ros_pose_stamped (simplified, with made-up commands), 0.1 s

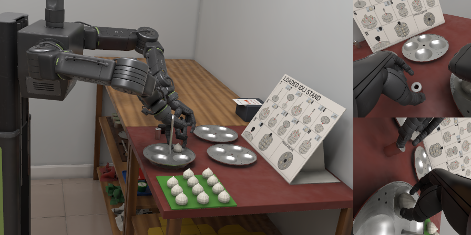R 515 -103 41, 16 -37 -91, 92 39 0, 20, tips 13 17 104, 13 61 105, 5 37 56, -8 34 50, -18 34 45. L 537 1 62, 6 -47 -88, -99 -14 0, 27, tips 13 -12 104, 13 -66 105, 5 -37 63, -8 -34 56, -18 -33 50. Base. Camera 463 -1672 703, 2 94 -33, 100 1 9
right_pose: {position: {x: 0.5152, y: -0.1034, z: 0.0414}, orientation: {x: 0.539, y: 0.817, z: -0.115, w: 0.173}}
right_gripper: {position: 0.0197}
right_thumb: {thumb_x: 0.0125, thumb_y: 0.0165, thumb_z: 0.1043}
right_index: {index_x: 0.0126, index_y: 0.0607, index_z: 0.1050}
right_middle: {middle_x: 0.0050, middle_y: 0.0369, middle_z: 0.0558}
right_ring: {ring_x: -0.0082, ring_y: 0.0344, ring_z: 0.0501}
right_little: {little_x: -0.0181, little_y: 0.0341, little_z: 0.0452}
left_pose: {position: {x: 0.5372, y: 0.0009, z: 0.0623}, orientation: {x: 0.732, y: -0.637, z: 0.183, w: 0.160}}
left_gripper: {position: 0.0267}
left_thumb: {thumb_x: 0.0125, thumb_y: -0.0122, thumb_z: 0.1045}
left_index: {index_x: 0.0129, index_y: -0.0663, index_z: 0.1051}
left_middle: {middle_x: 0.0052, middle_y: -0.0366, middle_z: 0.0628}
left_ring: {ring_x: -0.0082, ring_y: -0.0335, ring_z: 0.0558}
left_little: {little_x: -0.0182, little_y: -0.0327, little_z: 0.0498}
base: {forward: 0.0000, left: 0.0000, turn_left: 0.000}

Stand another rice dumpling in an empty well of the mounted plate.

right_pose: {position: {x: 0.5158, y: -0.1033, z: 0.0630}, orientation: {x: 0.539, y: 0.817, z: -0.115, w: 0.173}}
right_gripper: {position: 0.0303}
right_thumb: {thumb_x: 0.0125, thumb_y: 0.0074, thumb_z: 0.1043}
right_index: {index_x: 0.0126, index_y: 0.0698, index_z: 0.1050}
right_middle: {middle_x: 0.0050, middle_y: 0.0369, middle_z: 0.0588}
right_ring: {ring_x: -0.0082, ring_y: 0.0339, ring_z: 0.0521}
right_little: {little_x: -0.0181, little_y: 0.0341, little_z: 0.0467}
left_pose: {position: {x: 0.5371, y: 0.0009, z: 0.0624}, orientation: {x: 0.732, y: -0.637, z: 0.182, w: 0.159}}
left_gripper: {position: 0.0266}
left_thumb: {thumb_x: 0.0125, thumb_y: -0.0125, thumb_z: 0.1045}
left_index: {index_x: 0.0129, index_y: -0.0665, index_z: 0.1051}
left_middle: {middle_x: 0.0052, middle_y: -0.0366, middle_z: 0.0629}
left_ring: {ring_x: -0.0083, ring_y: -0.0335, ring_z: 0.0559}
left_little: {little_x: -0.0181, little_y: -0.0327, little_z: 0.0496}
